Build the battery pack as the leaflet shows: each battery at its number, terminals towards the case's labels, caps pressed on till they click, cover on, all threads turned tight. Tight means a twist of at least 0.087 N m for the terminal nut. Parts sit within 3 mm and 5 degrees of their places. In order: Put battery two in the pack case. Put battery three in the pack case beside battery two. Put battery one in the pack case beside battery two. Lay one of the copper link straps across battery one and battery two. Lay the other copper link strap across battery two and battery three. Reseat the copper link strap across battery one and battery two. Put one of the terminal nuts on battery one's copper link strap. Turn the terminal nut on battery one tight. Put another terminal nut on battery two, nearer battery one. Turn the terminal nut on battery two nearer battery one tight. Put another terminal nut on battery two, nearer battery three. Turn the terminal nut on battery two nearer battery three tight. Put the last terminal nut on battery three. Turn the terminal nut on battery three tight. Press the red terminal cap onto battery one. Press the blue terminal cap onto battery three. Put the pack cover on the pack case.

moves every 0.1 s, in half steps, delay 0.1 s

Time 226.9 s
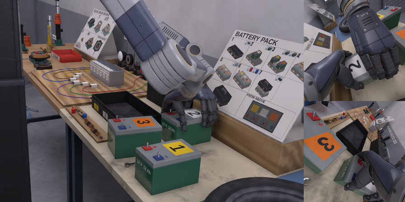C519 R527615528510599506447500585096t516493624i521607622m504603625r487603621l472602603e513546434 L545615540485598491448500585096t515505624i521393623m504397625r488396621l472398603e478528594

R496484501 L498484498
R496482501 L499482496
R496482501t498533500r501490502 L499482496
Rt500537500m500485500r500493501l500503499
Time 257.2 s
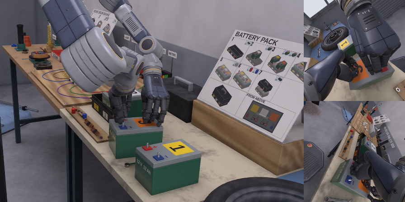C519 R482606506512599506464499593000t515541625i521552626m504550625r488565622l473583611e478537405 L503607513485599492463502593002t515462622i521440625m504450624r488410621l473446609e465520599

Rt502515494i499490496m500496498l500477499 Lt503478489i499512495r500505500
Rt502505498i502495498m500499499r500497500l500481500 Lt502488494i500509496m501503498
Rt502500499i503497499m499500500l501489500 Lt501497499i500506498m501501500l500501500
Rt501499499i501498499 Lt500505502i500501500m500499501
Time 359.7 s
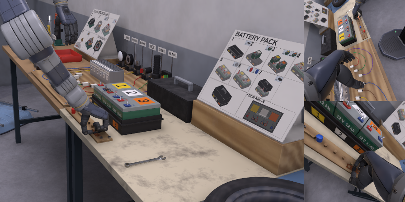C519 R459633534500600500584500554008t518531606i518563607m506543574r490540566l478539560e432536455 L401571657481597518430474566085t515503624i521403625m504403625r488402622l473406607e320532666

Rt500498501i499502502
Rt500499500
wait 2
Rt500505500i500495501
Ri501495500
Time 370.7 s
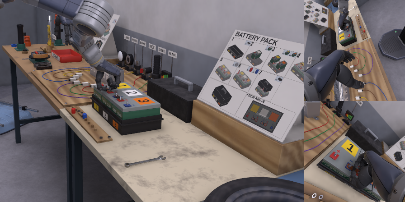C519 R464609585500600500585500553005t518532607i518560608m507544571r491540563l479539557e462528500 L401571657481597518430474566085t515503624i521403625m504403625r488402622l473406607e320532666

R498484498t500507496i501492496m500500497r499500497l501501498
R498484498
R498486498t501508496m500500497r500500497l500500498
R498486498
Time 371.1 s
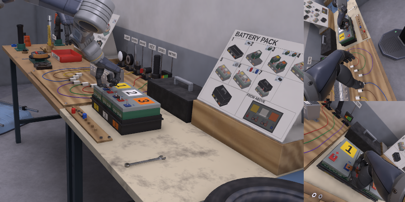C519 R464606585500600500585500553005t518532607i518559609m507544567r490540560l479540554e463526500 L401571657481597518430474566085t515503624i521403625m504403625r488402622l473406607e320532666

R498488498m500500497r500501498l500500498
hold
hold
Rt500508496m500501499r500501499l500501499
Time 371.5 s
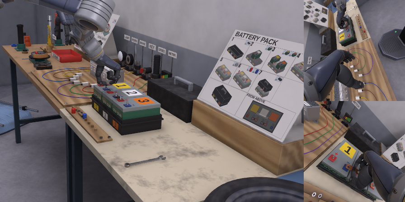C519 R464604585500600500585500553005t518532607i518559609m507544564r490541558l479540552e463525500 L401571657481597518430474566085t515503624i521403625m504403625r488402622l473406607e320532666

hold
R499494496
R497482491r499501499l500501499
R496480477502500500500
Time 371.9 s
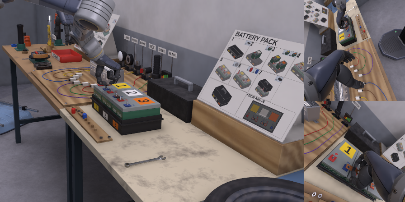C519 R464603585500600500585500553005t518532607i518559609m507545563r490542557l478541551e463524500 L401571657481597518430474566085t515503624i521403625m504403625r488402622l473406607e320532666

R491488456502500502500
R490496440502500502500e489488443
R487500431502500500500e486484437
R485500429502500500500e480486434
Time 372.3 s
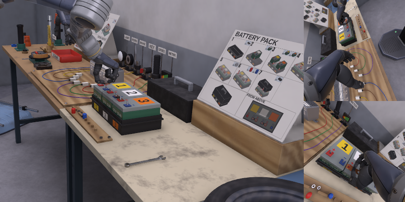C519 R462601577499600501585500553005t518532607i518559609m507545563r490542556l478542551e462522490 L401571657481597518430474566085t515503624i521403625m504403625r488402622l473406607e320532666

R485500431502500502500e475488431
R487500431502500502500e471484432
R487500429502502500500e468480434
R487500431502502500500e464480435
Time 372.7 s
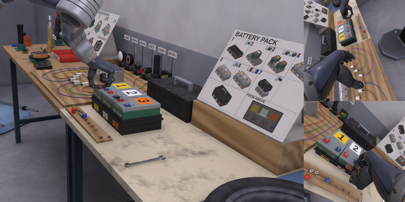C519 R460601561498600503585500553005t518532607i518559609m507545563r490542556l478542551e457519475 L401571657481597518430474566085t515503624i521403625m504403625r488402622l473406607e320532666

R485504431502500502500e458480436
R486514437502500502500e457486440
R488530447502500500500e460504457
R492544462502500500500e468520472
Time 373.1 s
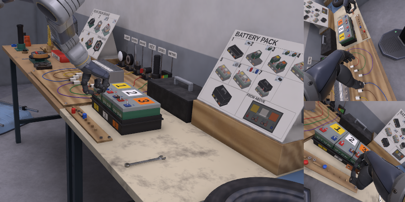C519 R457602547498600504585500553005t518532607i518559609m507545563r490542556l478542551e447515461 L401571656481597518430474566085t515503624i521403625m504403625r488402622l473406607e320532666

R495554481e478536488
R499560492e486546502
R498560498e489548508
R498556500e489546508
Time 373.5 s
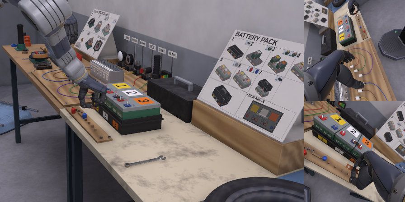C519 R456614541497600505585499553005t518532607i518559609m507545563r490542556l478542551e442523457 L401571657481597518430474566085t515503624i521403625m504403625r488402622l473406607e320532666

R498552500e489542508
R498544498e490534509
R498532498e491524507
R498520498e493516505
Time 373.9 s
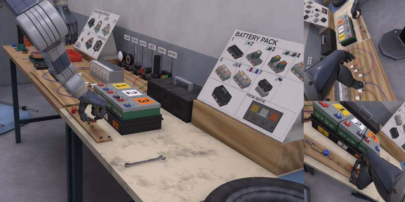C519 R456626541497600505585500553005t518532607i518559609m507545563r490542556l478542551e439532459 L401571657481597518430474566085t515503624i521403625m504403625r488402622l473406607e320532666

hold
R498500500
hold
hold
R500506502506500503500
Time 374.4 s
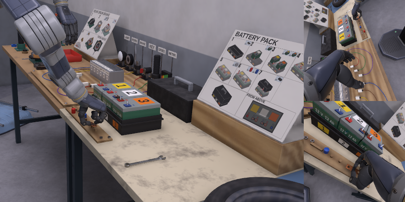C519 R456628541497600505585499553005t518532607i518559609m507545563r490542556l478542551e438533459 L401571657481597518430474566085t515503624i521403625m504403625r488402622l473406607e320532666

R500512502511498506500
R498512500509498506500
R498510500
R498506500502500500500
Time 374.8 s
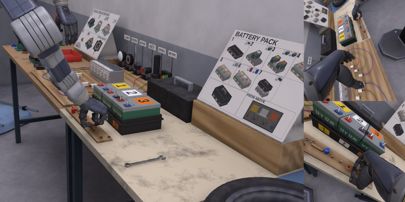C519 R456630542494599511585499553005t518532607i518559609m507545563r490542556l478542551e436534458 L401571657481597518430474566085t515503624i521403625m504403625r488402622l473406607e320532666

hold
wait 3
Rt500504498i501496498
Rt499500500i500499500
Rt500498500i500502500
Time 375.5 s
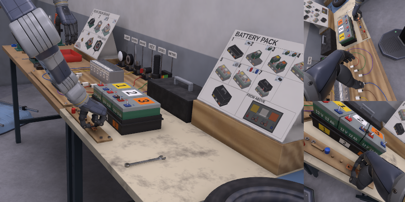C519 R456631542494599511585499553005t518532607i518559608m507545563r490542556l478542551e435535458 L401571657481597518430474566085t515503624i521403625m504403625r488402622l473406607e320532666

Rt500497500i499503500
Rt500496500i499505500
Rt500498500i499504500m500499503r500499502l500499501
Rm500499506r501497503l501498505
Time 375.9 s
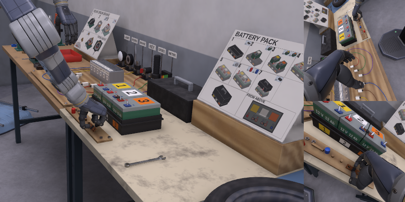C519 R456631542494599511585499553010t518529607i518562609m507545563r490542556l478542551e435535458 L401571657481597518430474566085t515503624i521403625m504403625r488402622l473406607e320532666

Rt500501499i500501499r500499506l500499504
Rm500500506r500499504l501498504
Rm499500506r500500503l500499504
Rr500500502l501499504
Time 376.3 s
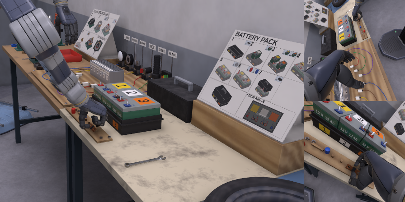C519 R456631542494599511585499553010t518529606i518565608m507544569r490540561l478540555e435535458 L401571657481597518430474566085t515503624i521403625m504403625r488402622l473406607e320532666

Rr500500502
Rm500500501r500500502
R498500498496502497500t500499500i500501500r500500502l500500501
R496500497489504494500r500500502
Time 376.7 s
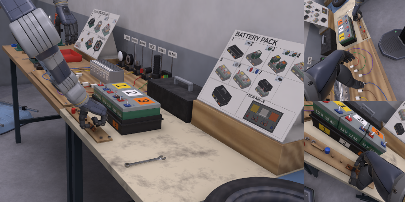C519 R456631542494599511585499553010t518529606i518565608m506544574r490540564l479539559e435535458 L401571657481597518430474566085t515503624i521403625m504403625r488402622l473406607e320532666

R496502499485504493500
R496504499485502493500r500500501
R496504499489502494500
R498506500
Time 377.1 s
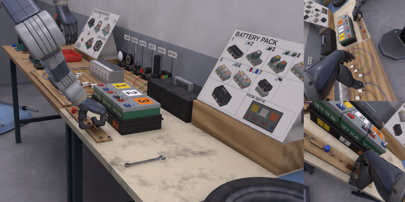C519 R456632542498600502586500551012t518528606i518566608m506544574r490540566l478539559e438537461 L401571657481597518430474566085t515503624i521403625m504403625r488402622l473406607e320532666

R498508500
hold
hold
hold
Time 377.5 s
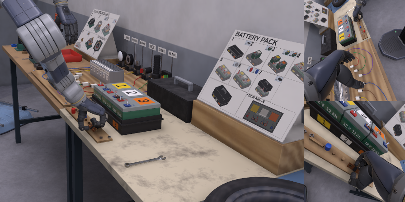C519 R455633542500600500586500551012t518528606i518566608m506544574r490540566l478539559e438539462 L401571657481597518430474566085t515503624i521403625m504403625r488402622l473406607e320532666

Rt500505500i500495500
hold
hold
Ri501495500
Rt500501500i501495500
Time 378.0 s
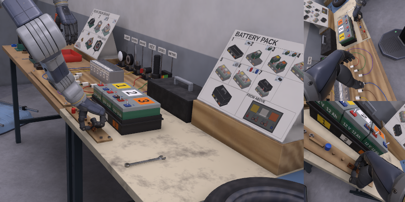C519 R455633542500600500586500551005t518533606i518562608m506544574r490540566l478539559e438539462 L401571657481597518430474566085t515503624i521403625m504403625r488402622l473406607e320532666

Rt500501500i501495500
Rt500502500i500495500
Rt500503500i500495500
Rt500503500i500495500
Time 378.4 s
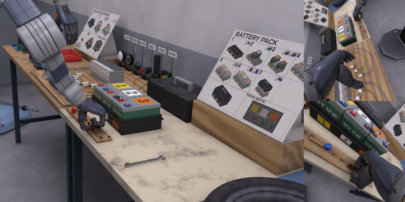C519 R455633542500600500586500551000t518535606i519556608m506544574r490540566l478539559e438539462 L401571657481597518430474566085t515503624i521403625m504403625r488402622l473406607e320532666

Rt500503500i501495499
Rt500503500
Rt500500499i500498499
Rt500503497i500497498m500500498r500501498l501500498
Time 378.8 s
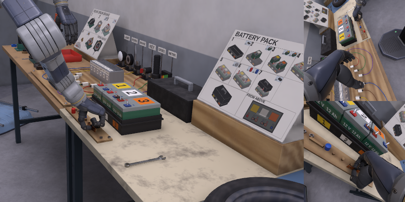C519 R455633542500600500586500551000t518536607i519553608m506543574r490540566l478539559e438539462 L401571657481597518430474566085t515503624i521403625m504403625r488402622l473406607e320532666

Rm500500497r500500497
R498496498t501504498i501496498m500500497l501500497
R498490500m500500497r500500497e508492501
R500484500m500500497r500500497l500500497e510488502
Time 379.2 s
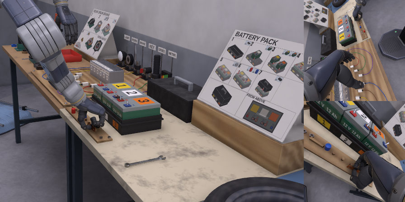C519 R455633541500600500586500551000t518537606i519552607m506544571r490540563l479539557e438538462 L401571657481597518430474566085t515503624i521403625m504403625r488402622l473406607e320532666

R500484500m500500497e508488499
R498482498m500500497r500500497l500501498
R498480498
R498484498m500500497r500501498l500501498
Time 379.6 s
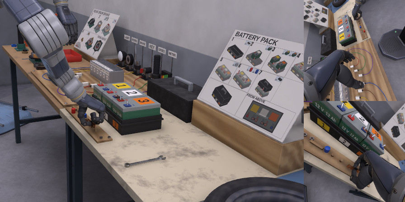C519 R455628541500600500586500551000t518537606i520552608m506544567r490540559l479540554e439535461 L401571657481597518430474566085t515503624i521403625m504403625r488402622l473406607e320532666

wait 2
Rm500501499r499501499l500501499
hold
R500492500
R500478500
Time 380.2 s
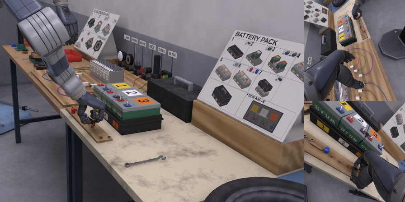C519 R455628541500600500586500551000t518537606i520552608m506544564r490541558l478541552e439535461 L401571657481597518430474566085t515503624i521403625m504403625r488402622l473406607e320532666

R498460500
R498446500
R498436498e517454493
R498428498e519446495
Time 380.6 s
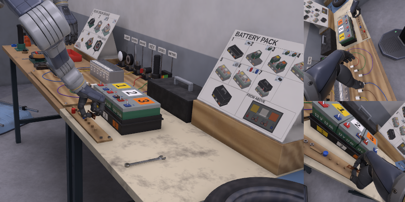C519 R455620542500600500586500551000t518537606i520552608m506545564r490541557l478541552e441530459 L401571657481597518430474566085t515503624i521403625m504403625r488402622l473406607e320532666

R501426504e518448499
R510430516502500498500e519456505
R521448532503502494500e525480518
R536472551504504490500e532510538
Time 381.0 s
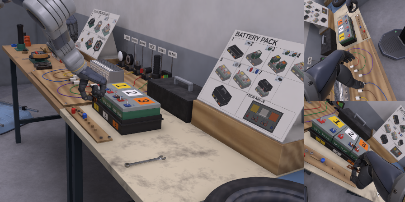C519 R457602544501600501586499551000t518537606i520552608m506545564r490541557l478541552e446518460 L401571656481597518430474566085t515503624i521403625m504403625r488402622l473406607e320532666

R544490564506504489500e533530548
R548498567506504489500e530534552
R548498565506504489500e526532553
R546498564506504489500e523530555
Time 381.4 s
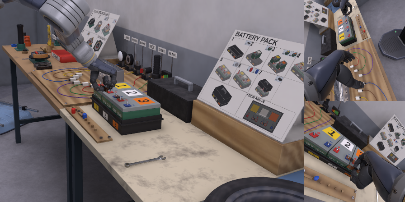C519 R466600556508600504587491548000t518537606i520552608m506545564r490541557l478541552e452523468 L401571657481597518430474566085t515503624i521403625m504403625r488402622l473406607e320532666

R546498564506504489500e521530556
R548498565506504489500e519528558
R548500565506504487500e517524558
R546500564506504487500e513524557
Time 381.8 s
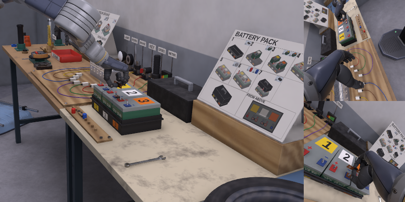C519 R477600571516598507588483545000t518537606i520552608m506545564r490541557l478541552e456529481 L401571657481597518430474566085t515503624i521403625m504403625r488402622l473406607e320532666

R538508553506504491500e508522550
R525526534505502493500e502524539
R513534518
R505532505
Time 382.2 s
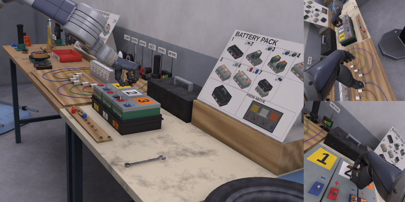C519 R486603583523597511587475542000t518537606i520552608m506545564r490541557l478541552e458534492 L401571657481597518430474566085t515503624i521403625m504403625r488402622l473406607e320532666

R500524498
R498518498
R498512498
hold
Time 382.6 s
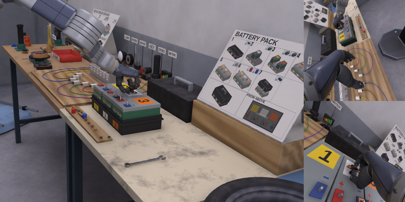C519 R487609584523597511587474542000t518537606i520552608m506545564r490541557l478541552e457538493 L401571657481597518430474566085t515503624i521403625m504403625r488402622l473406607e320532666

hold
hold
R496500497500500502500t501502499i500499499
R493500495497498506500t500501500i500499500
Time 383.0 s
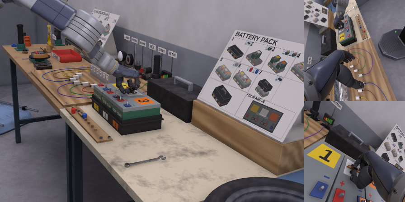C519 R487610584523597511587475542000t518537606i519552608m506545564r490541557l478541552e457538493 L401571657481597518430474566085t515503624i521403625m504403625r488402622l473406607e320532666

R493500495497498508500t500498500i500501500
R493498495497498508500t500497500i500503500
R493496495497498508500t500495500i500504499
R493496495497498508500t500492501i499511500m500499502r500500502l500500502
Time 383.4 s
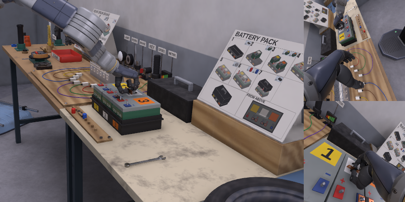C519 R485610583517598508588481544001t518534606i519555608m506545564r490541557l478541552e458536493 L401571657481597518430474566085t515503624i521403625m504403625r488402622l473406607e320532666

R493498495497498508500t499492501i498512500m500499505r501498503l501498503
R493498495495496507500t499496500m500499507r500499506l501498503e509480506
R494496497494496511500m500500506l500499502e513474508
R494498497493496515500m500500505r500500504l500500502
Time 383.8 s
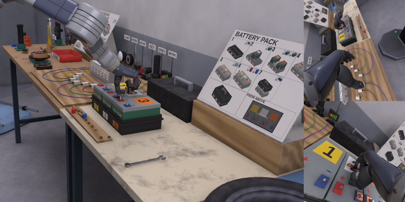C519 R484609582511599505588488546012t517527606i518566608m506543570r490540562l479539555e459533493 L401571657481597518430474566085t515503624i521403625m504403625r488402622l473406607e320532666

R494498497491496515500l500500502
R496498497492496513500m500500502r500500502
Rl500500502
R498498498r500500501
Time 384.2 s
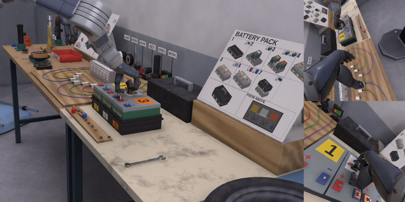C519 R483609582501600500587499549012t517528606i517567608m506543574r490540565l478539557e461528495 L401571657481597518430474566085t515503624i521403625m504403625r488402622l473406607e320532666

Rr500500501l500500502
Rl501500501
Rl501500501
hold
R496500497
R491498494
R487498492
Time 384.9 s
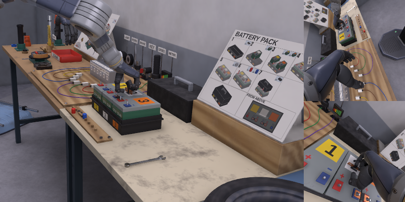C519 R482609582501600500587499549012t517528606i517567608m506543574r490540566l479539559e461528495 L401571657481597518430474566085t515503624i521403625m504403625r488402622l473406607e320532666

R489498492
R493498495
R496500497500500502500
R502500502
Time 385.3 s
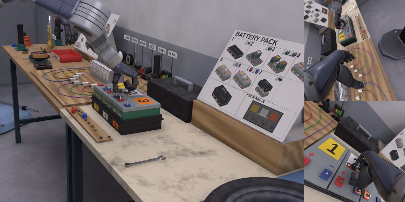C519 R480609581501600500587499549012t517528606i517567608m506543574r490540566l479539559e461528494 L401571657481597518430474566085t515503624i521403625m504403625r488402622l473406607e320532666

R507500507e506494513
R507500505
hold
R500498500
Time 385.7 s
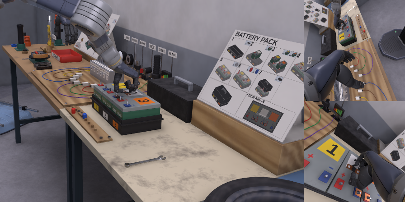C519 R482609582500600500587500549012t517528606i517567608m506543574r490540566l479539559e462527495 L401571657481597518430474566085t515503624i521403625m504403625r488402622l473406607e320532666

hold
hold
R498502500500498500500t500501500i500498500
R498504502500494498500t501504499i501496499m500500498r500500498l500500499
R498506500t500502500i500498500m500501500r500500499l500499500
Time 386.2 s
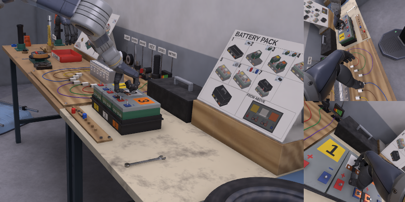C519 R482609582500600500587500550012t517528606i517566608m506543574r490540566l479539559e462527496 L401571657481597518430474566085t515503624i521403625m504403625r488402622l473406607e320532666

R498506498t501505499i501496499m500500498r500500498l500500499
Rt500499501i499501501m500500501r500500501l500500501
Rm500500501
Rt500497501i499503501
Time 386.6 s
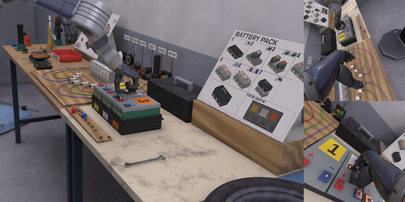C519 R482610582501600500586499551007t517531606i518563607m506543573r490540565l479539559e461528495 L401571657481597518430474566085t515503624i521403625m504403625r488402622l473406607e320532666

hold
Rt500503500i500497501
hold
Rt500504501i500496501
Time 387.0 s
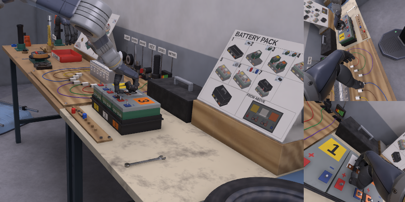C519 R482610582501600500586499551008t517531606i518563607m506544574r490540566l478539560e461528495 L401571657481597518430474566085t515503624i521403625m504403625r488402622l473406607e320532666

Rt500503500i500495500
Rt500498500i500499500
Rt500501499i500498499m500500499r500500499l500500499
R496502497t501502498i501497498m500500497r500500497l501500497
R496494497t501504499
